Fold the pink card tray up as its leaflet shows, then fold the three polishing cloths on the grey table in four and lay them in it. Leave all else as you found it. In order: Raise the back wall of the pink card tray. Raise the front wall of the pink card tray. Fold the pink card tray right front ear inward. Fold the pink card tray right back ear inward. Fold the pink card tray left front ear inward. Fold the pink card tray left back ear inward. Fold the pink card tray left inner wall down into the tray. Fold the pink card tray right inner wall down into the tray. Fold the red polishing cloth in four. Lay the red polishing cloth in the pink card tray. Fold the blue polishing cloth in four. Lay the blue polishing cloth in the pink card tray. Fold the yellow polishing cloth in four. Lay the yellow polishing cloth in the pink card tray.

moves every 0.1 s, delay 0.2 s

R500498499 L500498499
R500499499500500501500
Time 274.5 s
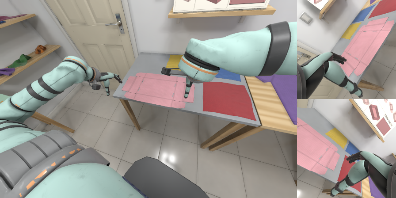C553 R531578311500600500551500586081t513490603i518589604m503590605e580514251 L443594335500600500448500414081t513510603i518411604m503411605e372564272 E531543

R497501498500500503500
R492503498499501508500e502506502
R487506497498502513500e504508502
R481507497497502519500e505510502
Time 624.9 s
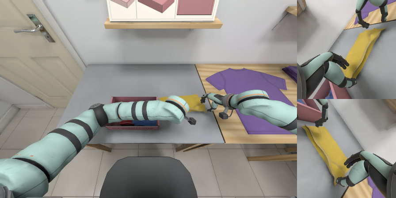C558 R573617307500600500467501595040t513513605i517566605m504566605e631561232 L528617302500600500470500405040t513487604i518434605m503434605e448592284 E500545

R492494512501482501500 L507493500500517500500
R491497511501482500500 L507496500499518500500
R489498511500482500500 L508498500499518499500
R487499510500482500500 L508499501500517499500
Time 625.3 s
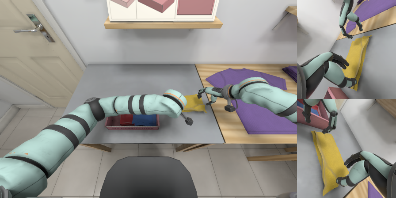C558 R570614314500600500440500580040t513513605i517566605m504566605e629562239 L532613302499600500442500418040t513487604i518434605m503434605e445587287 E500545

R486499510501482500500 L509499502500517500500
R485499510500482500500 L510499502500517500500
R484499510500482500500 L510499501500517499500
R484500508501482500500 L510499501500518499500
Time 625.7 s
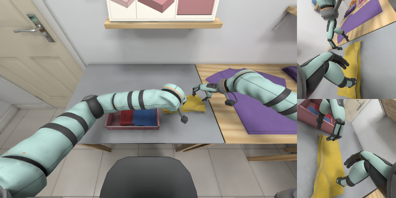C558 R566614318500600500423500563040t513513605i517566605m504566605e626567245 L535614302499600500425499434040t513487604i518434605m503434605e445585288 E500545

R484500506501482500500 L510500502500518499500
R485501505500483500500 L510501502500517500500
R486502503500485500500 L510501502500516500500
R486503501500487499500 L510502502500515499500
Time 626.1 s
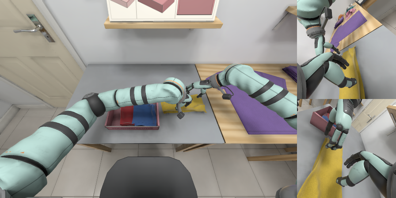C558 R559614322499600500408499539040t513513605i517566605m504566605e620572254 L540614303500600500410500456040t513487604i518434605m503434605e447583289 E500545

R487504501500488499500 L509504501500514499500
R487506500500489500500 L508506501501513500500
R489507499501490500500 L507508501501511500500
R491506499501492500500 L506507501500509500500
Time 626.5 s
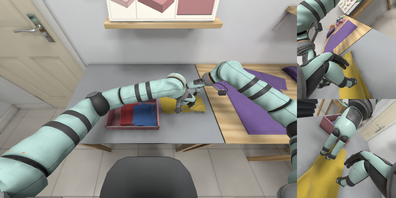C558 R553617324500600499402500519040t513513605i517566605m504566605e615575261 L545616304500600500402500479040t513487604i518434605m503434605e451582289 E500545

R492504498500493500500 L505505500500507500500
R494503498500495500500 L503504500500505499500
R496502499500497500500 L502502499500504499500
R498500499 L501500499
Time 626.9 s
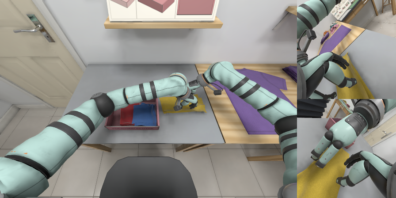C558 R549620324500600500400500505040t513513605i517566605m504566605e611578264 L548620305499600500400499493040t513487604i518434605m503434605e455582288 E500545

hold
L499499499
hold
hold
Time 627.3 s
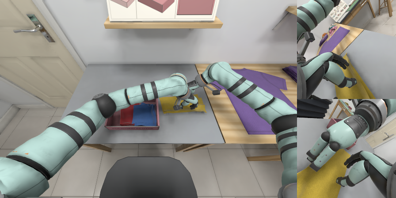C558 R548621324500600500400500503040t513513605i517566605m504566605e610579265 L549621305500600500400500497040t513487604i518434605m503434605e456583287 E500545

hold
hold
R498499499 L498498499
R498499500 L497499500
L498499500
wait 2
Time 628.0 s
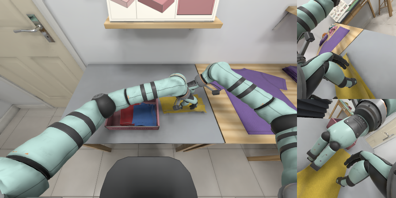C558 R548621324500600500400500503040t513513605i517566605m504566605e610579265 L549621306500600500400500497040t513487604i518434605m503434605e455583287 E500545

R500499500500498500500 L501499500
R501501500500497500500 L502500501500499500500
R501503501500496500500 L504502503500497500500
R502505502501494500500 L505504504500497500500
R502505502501494500500 L505504503500497500500
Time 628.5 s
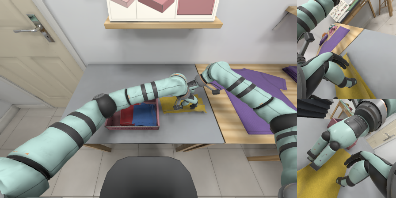C558 R548622324499600500400499500040t513513605i517566605m504566605e610579265 L550621306500600500400500496040t513487604i518434605m503434605e456583287 E500545

R501505501500496499500 L503504503501496500500
R500505500500498499500 L501505501
R500505500 L500505500
R499505499 L499505499
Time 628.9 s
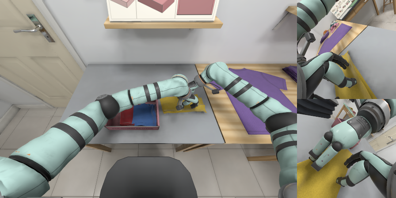C558 R549625325500600500400500493040t513513605i517566605m504566605e608580267 L552624308500600500400500491040t513487604i518434605m503434605e459583286 E500545

R499505499 L499506499
R499505499 L499506499
R499505499 L499506499
R499504499 L499505499
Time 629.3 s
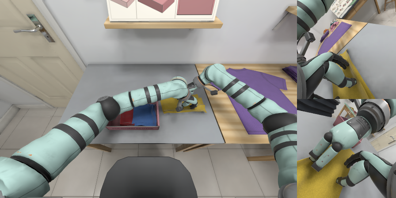C558 R550628326500600500400500492040t513513605i517566605m504566605e607582266 L552627308500600500400500490040t513487604i518434605m503434605e459585285 E500545

R499502499 L499503499
hold
hold
Rt500503500i501498500m500498500 Lt500498500i500503500m500503500
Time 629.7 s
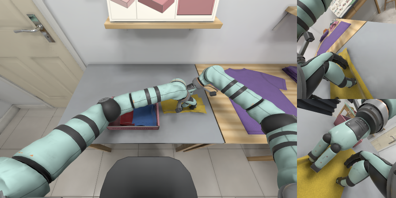C558 R549629326500600500400500492040t513513605i517566605m504565605e607583267 L552629309500600500400500490040t513487604i517434605m503434605e460586285 E500545

Rt500505500i501496500m500496500 Lt500495500i500505500m500505500
Ri500495500
Rt500505500m500496500 L498501500i500505500m500505500
Rt500505500i500496501m500496501 Lt500496500i500505500m500505500
Ri500496501m500496501 Lt500496500i500505500m500505500
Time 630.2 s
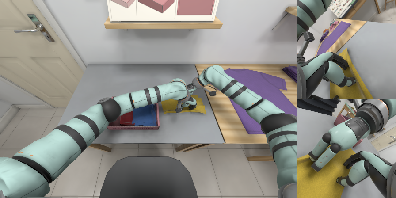C558 R550629326500600500400500492035t513515605i518562605m504562605e607583267 L552629309500600500400500490033t512484604i517438605m503439605e460586285 E500545

Rt500505500i500495500m500496500 Lt500496500i500505500m500505500
Rt500505500i500493500m500495500 Lt500495500i500505500m500505500
Rt500505500i500493500m500495500 Lt500495500i500505500m500505500
Rt500506500i500494500m500496500 Lt500495500i500505500m500505500
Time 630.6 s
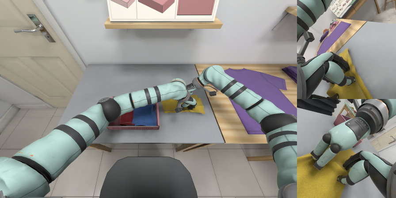C558 R549629326500600500400500492026t513518605i518557606m504557605e607583267 L552629309500600500400500490024t512481605i517444605m503444605e460586285 E500545

Rt500506499i500493499m500495500 Lt500495500i500505500m500505500
Rt500506499i500493499m500495500 Lt500495500i500506500m500505500
Rt500505500i500494500m500496500 Lt501494500i500506500m500505500
Ri500495500m500496500 Lt501494500i500506500m500505500
